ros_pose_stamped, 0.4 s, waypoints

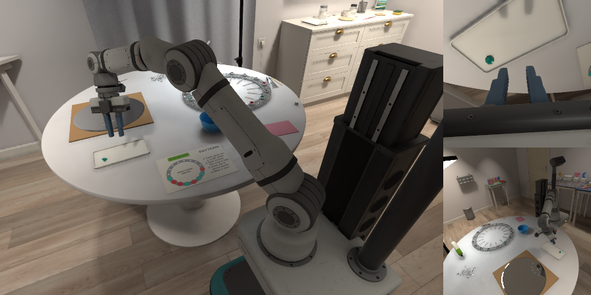R 415 -499 94, 12 34 -93, -90 43 4, 24. Base. Camera 376 273 557, -33 -72 -62, -90 43 -2
pose: {position: {x: 0.4151, y: -0.4992, z: 0.0937}, orientation: {x: -0.524, y: 0.832, z: 0.114, w: 0.142}}
gripper: {position: 0.0237}
base: {forward: 0.0000, left: 0.0000, turn_left: 0.000}

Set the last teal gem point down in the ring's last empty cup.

pose: {position: {x: 0.4749, y: -0.4898, z: 0.0444}, orientation: {x: -0.541, y: 0.815, z: 0.113, w: 0.173}}
base: {forward: 0.0002, left: 0.0000, turn_left: 0.000}
